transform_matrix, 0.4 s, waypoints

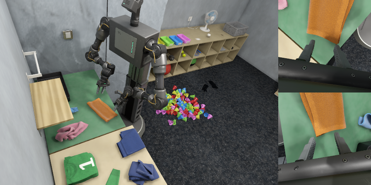R 281 -122 855, 45 7 -89, 89 -5 44, 50. L 307 133 852, 44 -11 -89, -89 5 -45, 50. Base. Camera 1062 803 2058, -61 -39 -69, -64 75 15
right matrix: 0.015 0.895 0.446 0.281 0.996 -0.052 0.070 -0.122 0.086 0.444 -0.892 0.855; gripper: 0.050
left matrix: -0.091 -0.893 0.440 0.307 -0.993 0.048 -0.108 0.133 0.076 -0.447 -0.891 0.852; gripper: 0.050
base: 0.000 0.000 0.000

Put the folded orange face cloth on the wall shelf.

right matrix: 0.018 0.898 0.441 0.282 0.997 -0.051 0.064 -0.124 0.080 0.438 -0.895 0.857
left matrix: -0.091 -0.897 0.434 0.306 -0.993 0.047 -0.111 0.133 0.079 -0.440 -0.894 0.855
